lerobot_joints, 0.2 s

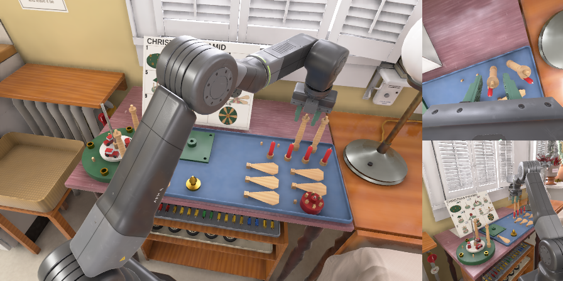R joints 13 50 42 5 76 -23, 733 -204 140, 20 3 -98, 15 -99 0, 40. Torso joints 310. Base. Camera 61 -282 643, 60 38 -70, 54 -84 1
{"j1.pos": 13.0, "j2.pos": 50.4, "j3.pos": 42.3, "j4.pos": 4.5, "j5.pos": 76.1, "j6.pos": -22.5, "grip.pos": 36, "t1.pos": 309.8, "forward.pos": 0.0, "left.pos": 0.0, "turn_left.pos": 0.0}

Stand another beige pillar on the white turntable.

{"j1.pos": 13.0, "j2.pos": 50.5, "j3.pos": 42.1, "j4.pos": 4.6, "j5.pos": 76.3, "j6.pos": -22.5, "grip.pos": 14, "t1.pos": 309.8, "forward.pos": -0.2, "left.pos": 0.2, "turn_left.pos": 0.0}
